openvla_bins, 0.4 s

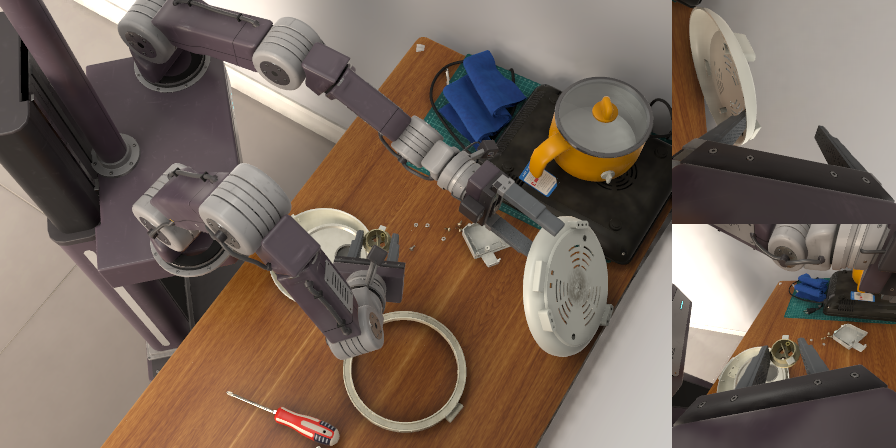R 69 29 1382, 16 -47 87, 99 9 -13, 48. L 324 26 1271, 73 62 -29, -3 -40 -92, 110. Camera 2165, -8 -44 -89

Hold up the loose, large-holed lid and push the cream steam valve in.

128 128 128 128 128 129 102 99 139 181 154 109 146 254
